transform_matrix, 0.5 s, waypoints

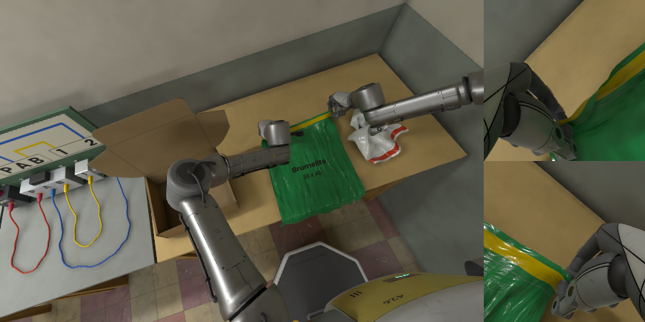R 715 -256 866, -5 0 -100, 100 5 -5, 0, tips 20 50 121, 19 59 124, 7 48 68, -11 47 60. L 699 50 866, -4 10 -99, -100 5 4, 0, tips 19 -46 121, 19 -58 124, 7 -48 68, -12 -47 60. Base. Camera 249 205 1693, 43 -2 -90, -30 -95 -12
right matrix: -0.051 0.997 -0.051 0.715 0.999 0.051 0.000 -0.256 0.002 -0.051 -0.999 0.866; gripper: 0.000; thumb: 0.020 0.050 0.121; index: 0.019 0.059 0.124; middle: 0.007 0.048 0.068; ring: -0.011 0.047 0.060
left matrix: -0.054 -0.998 -0.038 0.699 -0.994 0.050 0.100 0.050 -0.098 0.043 -0.994 0.866; gripper: 0.000; thumb: 0.019 -0.046 0.121; index: 0.019 -0.058 0.124; middle: 0.007 -0.048 0.068; ring: -0.012 -0.047 0.060
base: 0.000 0.000 0.000

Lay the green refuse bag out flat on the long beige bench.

right matrix: -0.055 0.999 0.001 0.770 0.999 0.055 0.000 -0.257 0.000 0.001 -1.000 0.851; thumb: 0.023 0.078 0.104; index: 0.026 0.029 0.102
left matrix: -0.049 -0.999 0.005 0.753 -0.986 0.050 0.157 0.048 -0.157 0.003 -0.988 0.851; thumb: 0.022 -0.074 0.106; index: 0.026 -0.030 0.102; ring: -0.011 -0.046 0.060
